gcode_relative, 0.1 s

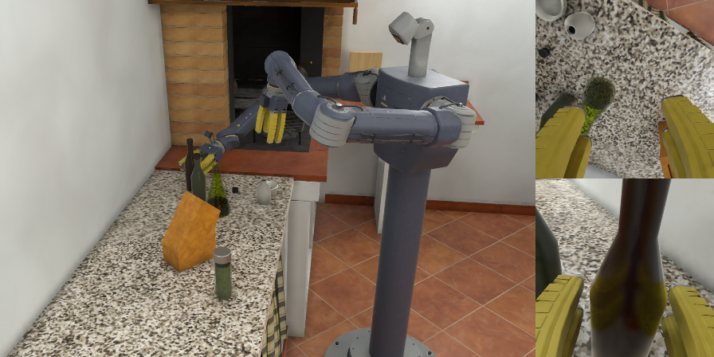R 728 -421 90, 83 51 -24, 52 -85 0, 69. L 524 -89 321, 14 -10 -98, -11 99 -11, 63. Camera 1109 1441 932, -32 -85 -42, -93 36 0

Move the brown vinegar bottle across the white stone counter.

T1 G91 G1 X0.0 Y0.0 Z0.0 A0.0 B0.0 C0.0 S29.2
T2 G91 G1 X0.0 Y0.0 Z0.0 A0.0 B0.0 C0.0 S62.6
